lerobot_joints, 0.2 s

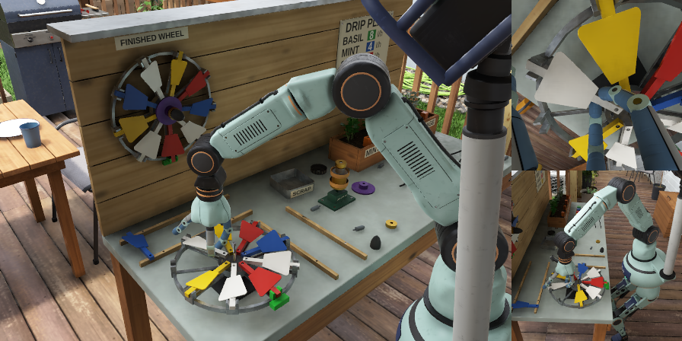R joints -22 25 92 -4 54 -163, 471 197 923, -1 1 -100, -99 -13 1, 72, tips 0 -108 131, 11 5 147, -11 4 148. Torso joints 219. Base. Camera -97 822 1607, 50 -71 -49, -82 -58 0
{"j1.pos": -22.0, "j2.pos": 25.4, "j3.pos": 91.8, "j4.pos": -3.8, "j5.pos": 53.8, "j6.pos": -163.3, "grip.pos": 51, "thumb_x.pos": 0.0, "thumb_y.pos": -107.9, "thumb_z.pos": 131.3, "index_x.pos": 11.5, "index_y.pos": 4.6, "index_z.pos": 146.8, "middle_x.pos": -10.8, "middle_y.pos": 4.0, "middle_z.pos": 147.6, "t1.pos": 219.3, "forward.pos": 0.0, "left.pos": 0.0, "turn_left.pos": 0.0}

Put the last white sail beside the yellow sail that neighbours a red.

{"j1.pos": -22.0, "j2.pos": 25.3, "j3.pos": 91.8, "j4.pos": -3.8, "j5.pos": 53.8, "j6.pos": -163.3, "grip.pos": 40, "thumb_x.pos": 0.0, "thumb_y.pos": -107.2, "thumb_z.pos": 131.3, "index_x.pos": 5.5, "index_y.pos": 5.8, "index_z.pos": 142.0, "middle_x.pos": -5.6, "middle_y.pos": 4.9, "middle_z.pos": 142.9, "t1.pos": 219.3, "forward.pos": -0.2, "left.pos": -0.1, "turn_left.pos": 0.0}
